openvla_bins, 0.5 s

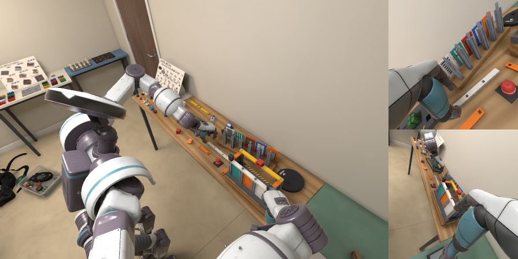R 260 304 694, 11 72 68, 13 -69 71, 119, tips 21 -14 152, 30 130 154, 6 130 154. L 102 65 1338, 12 69 71, -88 40 -24, 27, tips 21 -26 153, 22 -91 155, 9 -54 93. Camera 1065, -11 -72 -68

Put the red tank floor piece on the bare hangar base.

128 128 128 128 128 128 255 128 128 128 128 128 128 128 128 128 154 184 67 131 156 157 57 128 128 128 128 128 128 128 128 128
